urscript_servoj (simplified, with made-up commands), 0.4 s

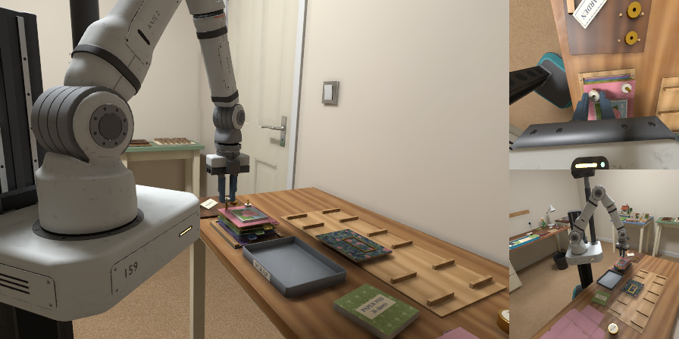R joints -80 30 128 0 22 124, 132 402 87, 0 0 -100, 69 73 0, 19. Torso joints 542. Base. Camera 477 -403 363, -31 93 -22, 94 32 4
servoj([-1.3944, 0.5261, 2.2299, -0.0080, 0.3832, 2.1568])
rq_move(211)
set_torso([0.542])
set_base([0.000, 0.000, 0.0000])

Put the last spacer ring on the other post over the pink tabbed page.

servoj([-1.3937, 0.5548, 2.2285, -0.0074, 0.3553, 2.1562])
rq_move(229)
set_base([0.000, 0.000, 0.0001])
